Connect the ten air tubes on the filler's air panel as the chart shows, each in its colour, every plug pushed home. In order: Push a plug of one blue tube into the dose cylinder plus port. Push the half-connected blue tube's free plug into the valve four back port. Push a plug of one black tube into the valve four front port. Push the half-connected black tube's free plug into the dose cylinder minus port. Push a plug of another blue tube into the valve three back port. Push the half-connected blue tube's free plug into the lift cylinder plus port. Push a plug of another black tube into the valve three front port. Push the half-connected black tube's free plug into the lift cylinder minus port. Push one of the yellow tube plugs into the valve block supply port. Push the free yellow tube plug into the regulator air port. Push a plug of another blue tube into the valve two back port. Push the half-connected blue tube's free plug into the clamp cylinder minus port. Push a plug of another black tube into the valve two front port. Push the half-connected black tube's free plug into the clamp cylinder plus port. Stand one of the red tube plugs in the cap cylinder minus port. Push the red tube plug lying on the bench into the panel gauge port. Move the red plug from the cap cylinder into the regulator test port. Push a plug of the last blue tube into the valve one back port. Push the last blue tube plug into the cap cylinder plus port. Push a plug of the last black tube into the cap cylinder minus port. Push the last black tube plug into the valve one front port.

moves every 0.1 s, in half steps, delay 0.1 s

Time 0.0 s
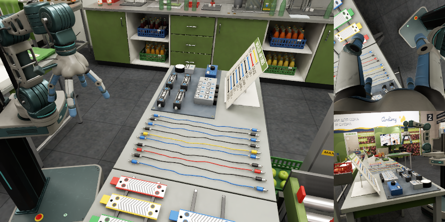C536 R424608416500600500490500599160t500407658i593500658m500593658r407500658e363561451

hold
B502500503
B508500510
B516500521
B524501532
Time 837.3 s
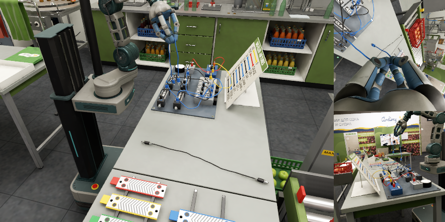C536 R505584492539576448476454415001t500491661i511500661m500511660r489500660e430562562

hold
hold
hold
hold
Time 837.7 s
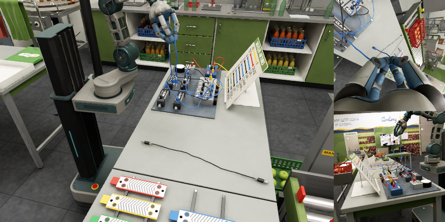C536 R505584492539576448476454415001t500491661i511500661m500511660r489500660e430562562

hold
hold
hold
hold
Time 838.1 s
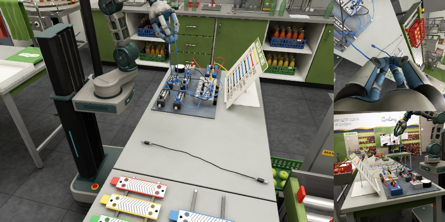C536 R505584492539576448476454415001t500491661i511500661m500511660r489500660e430562562

hold
hold
hold
hold
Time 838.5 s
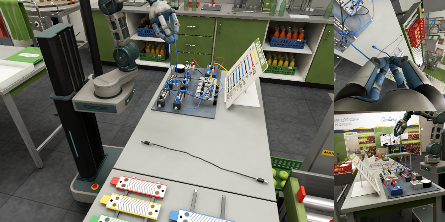C536 R505584492539576448476454415001t500491661i511500661m500511660r489500660e430562562

hold
hold
hold
hold
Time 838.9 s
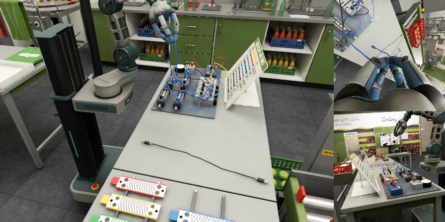C536 R505584492539576448476454415001t500491661i511500661m500511660r489500660e430562562

hold
hold
hold
hold
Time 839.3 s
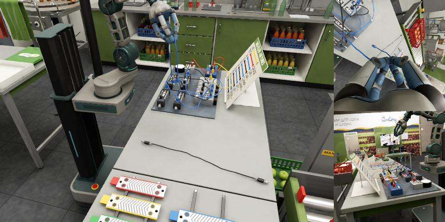C536 R505584492539576448476454415001t500491661i511500661m500511660r489500660e430562562

hold
hold
hold
hold
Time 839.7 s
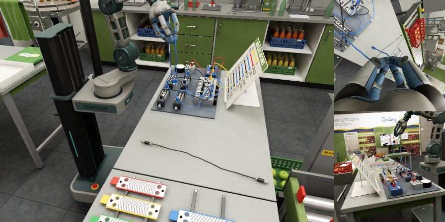C536 R505584492539576448476454415001t500491661i511500661m500511660r489500660e430562562

hold
hold
hold
hold
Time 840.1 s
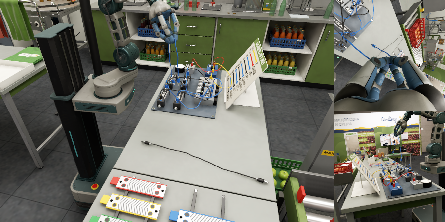C536 R505584492539576448476454415001t500491661i511500661m500511660r489500660e430562562

hold
hold
hold
hold
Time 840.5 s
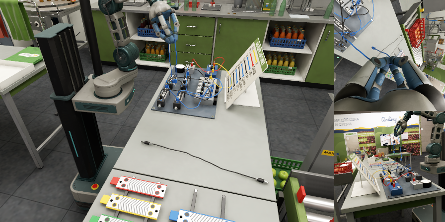C536 R505584492539576448476454415001t500491661i511500661m500511660r489500660e430562562

hold
hold
hold
hold
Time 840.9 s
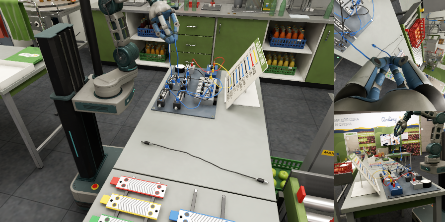C536 R505584492539576448476454415001t500491661i511500661m500511660r489500660e430562562

hold
hold
hold
hold
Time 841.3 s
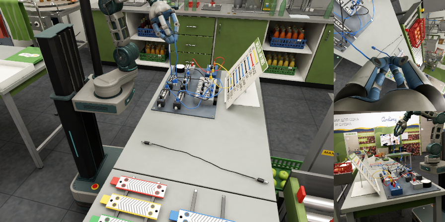C536 R505584492539576448476454415001t500491661i511500661m500511660r489500660e430562562

hold
hold
hold
hold
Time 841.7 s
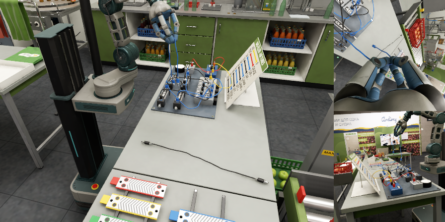C536 R505584492539576448476454415001t500491661i511500661m500511660r489500660e430562562

hold
hold
hold
hold
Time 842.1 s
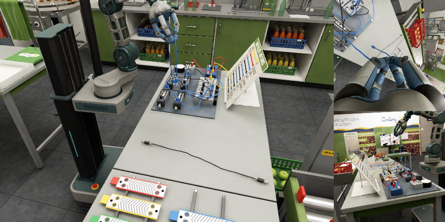C536 R505584492539576448476454415001t500491661i511500661m500511660r489500660e430562562

hold
hold
hold
hold
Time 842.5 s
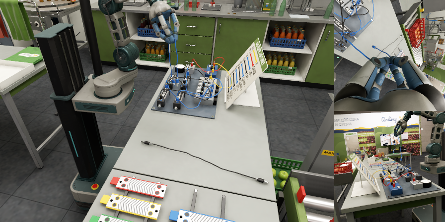C536 R505584492539576448476454415001t500491661i511500661m500511660r489500660e430562562

hold
hold
R501480497497498497500
R501458497490496493500
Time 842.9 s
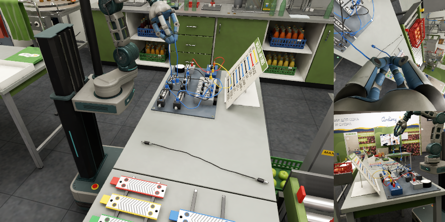C536 R505583492539576448476453415001t500491661i511500661m500511660r489500660e430562562

R501442493486496489500
R505436487484496488500
R511438475483498486500
R512446464483500486500
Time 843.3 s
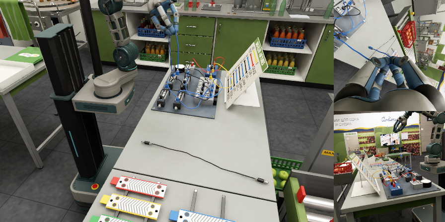C536 R506571490547566442474447419001t500491661i511500661m500511660r489500660e430562562

R507464453489504490500t500512494i484500492m500486493r514500493
R505482447494508496500t500513493i482500491m500484492r516500492
R503494453497510497500t500514493i481500490m500483491r517500491
R498498466497508499500t500515492i479500489m500481490r519500490
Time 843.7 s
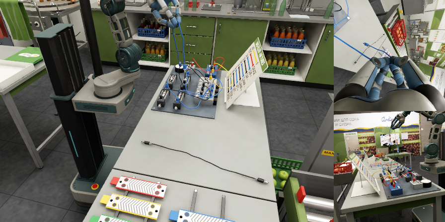C536 R508564480548560435468443424000t500492660i511500661m500511660r489500660e434563560

R496498482t500516491i478500487m500479488r520500488
R499500494499502498500t500515492i479500489m500481490r519500490
R500500500t500511494i484500492m500486493r514500493
Ri485500492m500487493r513500493
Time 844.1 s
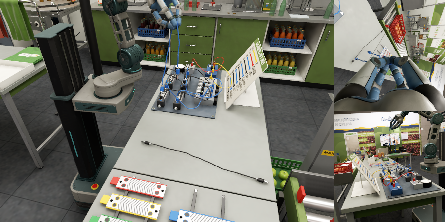C536 R508564476546558433465443426000t500492660i511500661m500511660r489500660e435563559

hold
hold
hold
hold
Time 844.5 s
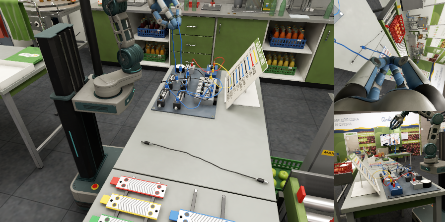C536 R508564476546558433465443426000t500492660i511500661m500511660r489500660e435563559

hold
hold
hold
hold
